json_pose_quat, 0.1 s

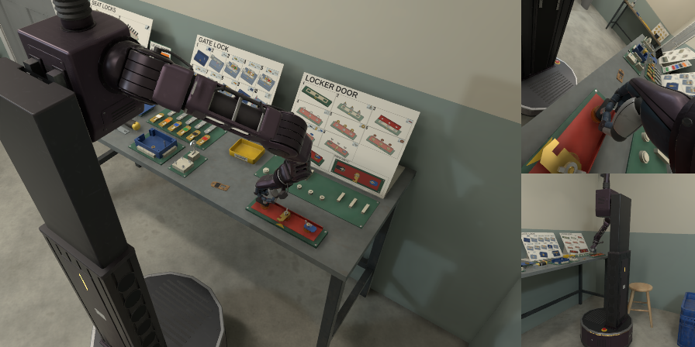R 344 -266 840, 0 -1 -100, -10 99 -1, 0, tips 14 29 89, 17 41 86, 5 36 58, -8 34 52, -17 33 47. Base. Camera -398 -777 1803, 59 42 -68, 58 -81 0
{"arm": {"position": [0.344, -0.266, 0.840], "rotation": [0.001, 0.051, -0.999, 0.003], "gripper": 0.000, "thumb": [0.014, 0.029, 0.089], "index": [0.017, 0.041, 0.086], "middle": [0.005, 0.036, 0.058], "ring": [-0.008, 0.034, 0.052], "little": [-0.017, 0.033, 0.047]}, "base": [0.000, 0.000, 0.000]}

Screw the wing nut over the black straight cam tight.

{"arm": {"position": [0.344, -0.264, 0.842], "rotation": [-0.002, -0.214, -0.977, -0.001], "thumb": [0.016, 0.033, 0.088], "index": [0.016, 0.044, 0.090], "middle": [0.005, 0.036, 0.056], "ring": [-0.008, 0.034, 0.050], "little": [-0.017, 0.033, 0.046]}}
